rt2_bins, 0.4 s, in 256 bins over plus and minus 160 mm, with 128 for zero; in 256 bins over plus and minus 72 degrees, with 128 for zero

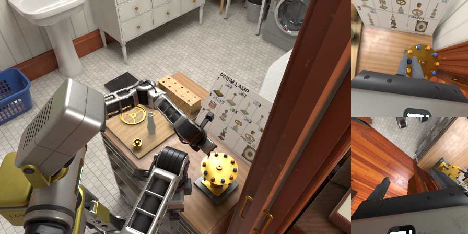R 388 -110 399, 0 0 -100, 0 100 0, 110. L 544 196 231, 45 29 -85, 55 -84 0, 13. Base. Camera 378 -453 1151, 3 66 -75, 100 -5 0

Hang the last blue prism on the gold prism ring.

0 128 128 128 128 128 128 0 128 128 111 128 128 128 248 128 128 128
